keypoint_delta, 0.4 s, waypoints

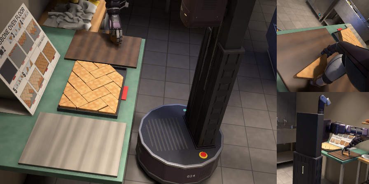R -23 1035 1611, 0 100 0, 26 0 -97, 66, tips 13 2 105, 21 80 106, 4 81 105, -8 34 53, -17 32 48. Base. Camera 1876, 5 65 76, 100 -8 0

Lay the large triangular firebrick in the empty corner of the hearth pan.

R496462477510500486489500514t501514500i499493500m501493500r500500498l500501497 B500500500
